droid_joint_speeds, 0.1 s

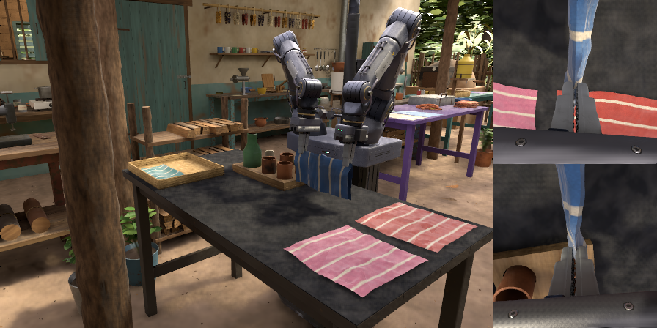R joints -39 57 12 83 -34 57 -19, 418 147 165, 11 -1 -99, 99 -4 11, 2. L joints 20 20 1 108 -26 42 -94, 428 354 165, 10 0 -99, -99 4 -10, 2. Torso joints 539. Base. Camera 1370 1035 480, -59 -76 -27, -79 62 -1

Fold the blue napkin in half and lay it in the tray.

[0.13, 0.06, -0.13, -0.28, -0.22, -0.08, -0.27, 1.00, -0.18, 0.25, 0.04, -0.35, -0.03, -0.14, 0.27, 1.00, 0.000, 0.000, 0.000, 0.00]
